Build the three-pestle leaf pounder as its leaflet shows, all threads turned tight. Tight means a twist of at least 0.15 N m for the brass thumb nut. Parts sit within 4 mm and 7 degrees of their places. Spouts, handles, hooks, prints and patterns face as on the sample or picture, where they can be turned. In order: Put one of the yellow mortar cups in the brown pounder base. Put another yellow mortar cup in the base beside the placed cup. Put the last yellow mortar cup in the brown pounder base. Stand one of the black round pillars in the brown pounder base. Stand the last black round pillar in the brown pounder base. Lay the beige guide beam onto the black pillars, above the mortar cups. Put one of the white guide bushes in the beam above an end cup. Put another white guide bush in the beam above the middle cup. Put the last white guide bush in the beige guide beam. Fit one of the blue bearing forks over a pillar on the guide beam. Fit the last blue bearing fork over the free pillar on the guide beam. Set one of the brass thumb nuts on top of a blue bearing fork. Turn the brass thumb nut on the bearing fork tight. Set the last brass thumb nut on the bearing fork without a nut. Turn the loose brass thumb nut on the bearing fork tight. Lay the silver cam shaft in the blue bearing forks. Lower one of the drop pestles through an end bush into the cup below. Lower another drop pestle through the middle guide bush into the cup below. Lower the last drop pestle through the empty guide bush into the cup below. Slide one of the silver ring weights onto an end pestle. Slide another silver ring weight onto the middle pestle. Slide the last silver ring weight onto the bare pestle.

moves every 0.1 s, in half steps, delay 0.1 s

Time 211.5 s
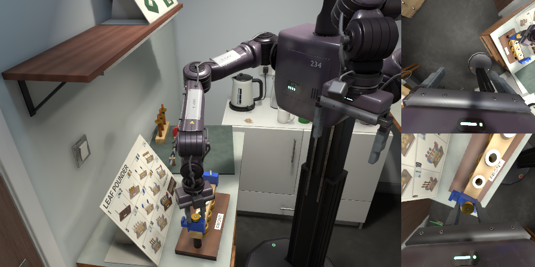C531 R487692436501600500590499544037e493595505 L567590385500600500438500579110e638523414

R501500504500392500500
R499498504500392500500
R501498504500390500500
R499498504500390500500
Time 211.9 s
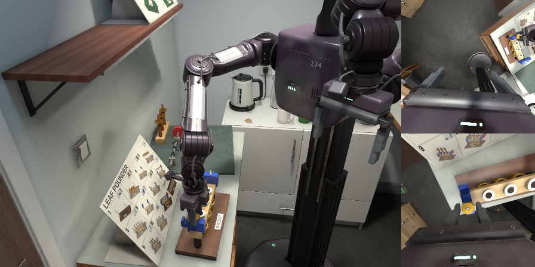C531 R487692436500600501529499596037e494589503 L567590385500600500438500579110e638523415

R499498504500392500500
R501498504498392500500
R501498504498392500500e507484491
R499498504500392500500e505496491
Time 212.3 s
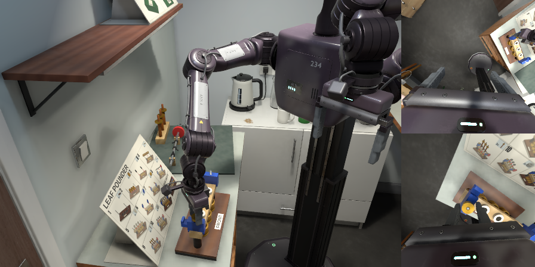C531 R487692436500600501449499586037e495583500 L567590385500600500438500579110e638523415

R500498502500392500500e505504493
R501500504500392500500e500510498
R501498504500392500500e498508498
R501498504500392500500e503504496
